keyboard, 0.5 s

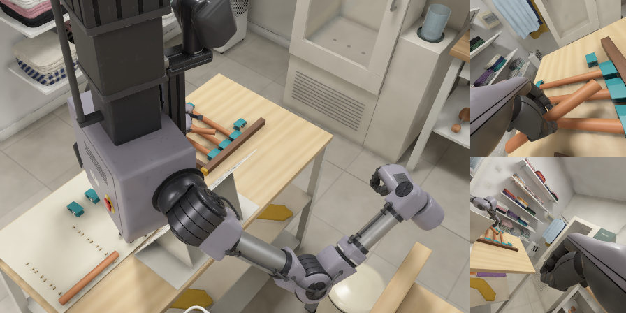R 453 1088 938, -11 87 49, -20 -50 84, 0, tips 14 40 124, 21 50 125, 5 50 124, -12 41 60, -27 39 55. L -108 1349 1412, 0 100 0, -12 0 -99, 18, tips 15 -30 124, 22 -64 125, 5 -63 125, -12 -43 55, -28 -40 51. Base. Camera 2231, 4 73 69, 100 -5 0

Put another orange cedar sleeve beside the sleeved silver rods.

L> x15 B 25 20 -2.4
